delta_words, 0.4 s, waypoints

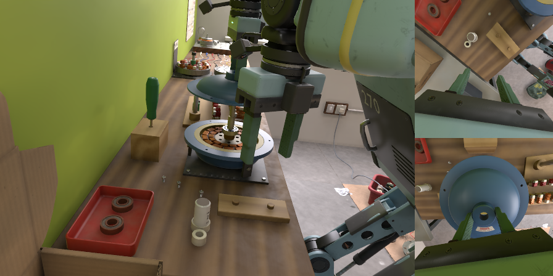R 83 157 721, 0 100 0, -11 0 99, 49. L 108 203 415, -1 100 1, 89 1 45, 60. Base. Camera 387, 4 42 91, 100 -9 0

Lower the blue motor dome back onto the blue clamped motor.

R down 66 near 1 tipaway 0 close 10 L right 0
